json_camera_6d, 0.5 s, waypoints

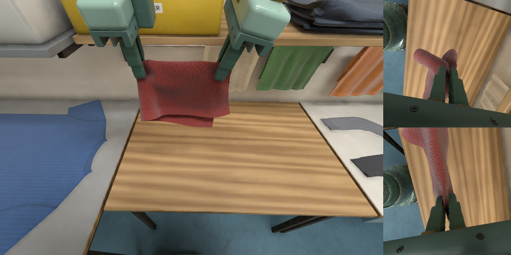R 54 -106 280, -25 49 83, 1 -86 51, 8. L -98 -112 285, 0 53 85, 2 -85 53, 7. Base. Head 0 48. Camera 566, 0 -67 -74
{"right": {"position": [0.054, -0.106, 0.280], "rotation": [-0.968, -0.133, -0.213, 0.007, -0.861, 0.508], "gripper": 0.008}, "left": {"position": [-0.098, -0.112, 0.285], "rotation": [-1.000, -0.017, 0.008, 0.019, -0.849, 0.528], "gripper": 0.007}, "base": [0.000, 0.000, 0.000], "head": [0.000, 0.838]}

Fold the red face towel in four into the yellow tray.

{"right": {"position": [0.054, -0.137, 0.247], "rotation": [-0.968, -0.130, -0.214, 0.004, -0.863, 0.506], "gripper": 0.006}, "left": {"position": [-0.098, -0.143, 0.251], "rotation": [-1.000, -0.012, 0.006, 0.013, -0.851, 0.525], "gripper": 0.004}, "base": [0.000, 0.000, 0.000], "head": [0.000, 0.838]}
